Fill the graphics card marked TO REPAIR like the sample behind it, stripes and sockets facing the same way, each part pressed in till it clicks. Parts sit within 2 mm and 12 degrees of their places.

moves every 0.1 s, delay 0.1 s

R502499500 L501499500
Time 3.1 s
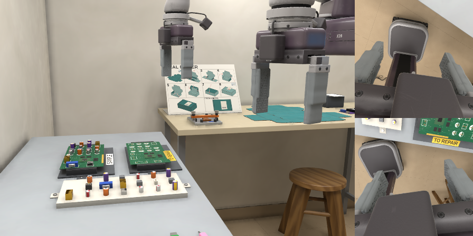C510 R497514478499600500448500585094e537399473 L542524381501600500448501585094e579407383

B504498499
B515492497
L500500499 B529485494
B541480492
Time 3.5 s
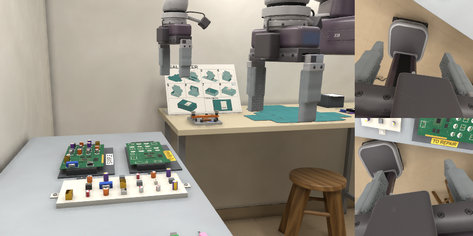C510 R493513479499600500448499586094e530399474 L536523381500600500449500586094e572407383

B547476491
B547476491
R500499500 B542478492
B532484494
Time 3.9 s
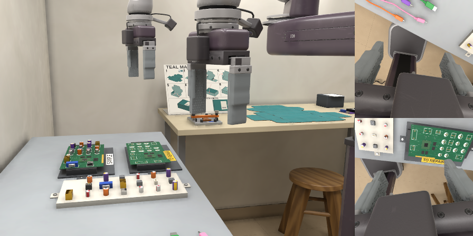C510 R468515481500600500451500587094e509399475 L509524382501600500451501587094e548407383

B519491496
hold
hold
hold
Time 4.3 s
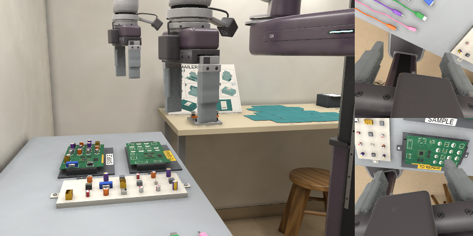C510 R465514481499600500451500587094e505398475 L505523382501600500452501588094e543407383

hold
hold
hold
hold
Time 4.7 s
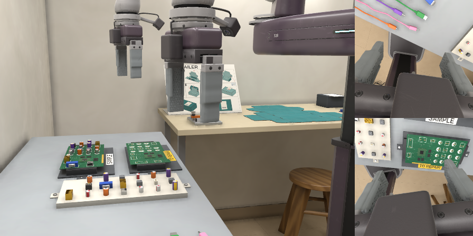C510 R464515482500600500451500587094e504399475 L504524382501600500452501588094e542407383

hold
hold
hold
R501490492500494500460 L503494494
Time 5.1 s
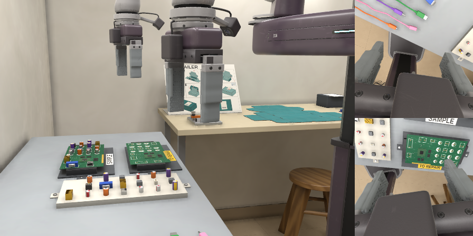C510 R465514481499600500451500587094e504399475 L505523382501600500452501588094e543407383

R502482483500487500460 L506487487
R504484473500480500460 L510480480
R505490465500475500467 L513475475
R505494461500472500500 L514472471
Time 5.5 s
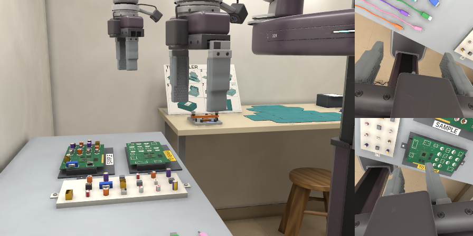C510 R466509471499600500429499570021e508395468 L508516374500600500452500588094e548401378

R505498460500470500500 L513471470
R504499459500469500500 L513470470
R504499459499469500500 L514469470
R505499458499469500500 L514469469
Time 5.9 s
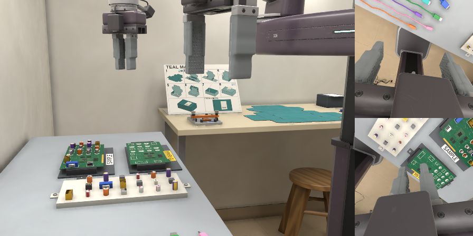C510 R467508453500600501405499532021e509394459 L514503361500600500452500588094e558392372

R505499459499470500500 L515470470
R504499463499472500500 L513473473
R504500469499476500500 L511477477
R503500478500483500500 L508483483
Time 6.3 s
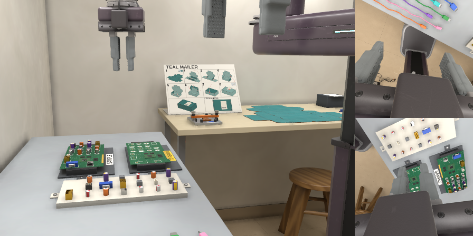C510 R469508437500600500400500490021e509395450 L519492350500600500452500588094e566387368

R502499486500489500500 L505489489
R501499493 L503494495
R501499498499499500500
hold
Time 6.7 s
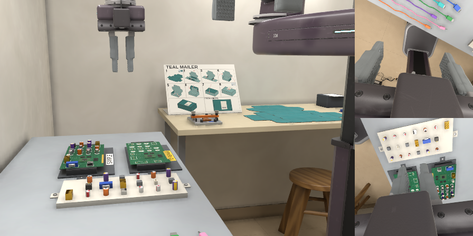C510 R469508432500600500402500480021e510396447 L520489347501600500452500588094e568385368

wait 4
L502499500
hold
hold
L501499501
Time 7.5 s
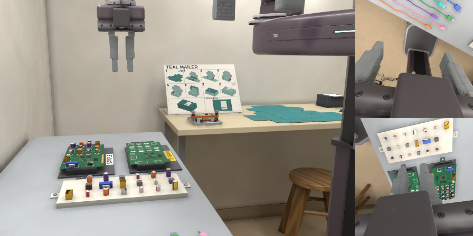C510 R469508433500600500402500481021e510396448 L520489347501600500452501588094e568385368

hold
L501500500
R502503501e499504500 L501503500e499504500
R502508501e499510500 L501508500e500510500
R501513500e500515500 L501513500e500515500
R501518500e499519499 L501518500e499518500
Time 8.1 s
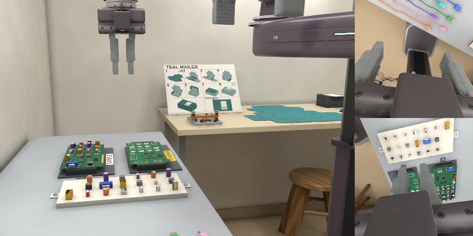C510 R469511433500600500402500481021e510399448 L520491347501600500452501588094e568389368

R501522500e498522499 L502522501e498520499
R501524500e497523499 L501524501e497521499
R501521500e498521499 L501521500e498521499
R501518500e499519500 L501519500e500520500
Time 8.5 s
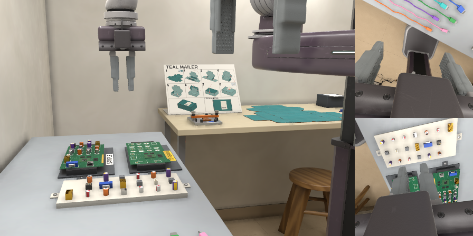C510 R469521433500600500402500481021e509409447 L520502347501600500452501588094e567398367

R502518501e500520500 L502518500e500520500
R502519501e500521500 L501519500e499520500
R501518500e500520500 L501518500e500520500
R501519500e499520499 L501519501e500520500
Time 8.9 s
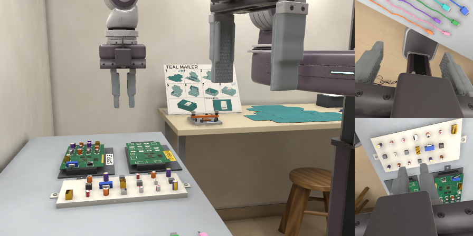C510 R469530433500600500402500481021e509417447 L520510347501600500452501588094e567407367

R501519500e499520500 L501519501e499520500
R501518500e500520500 L501518500e500519500
R501517500e500519500 L501517500e500519500
R501517500e500519500 L501517500e500519500
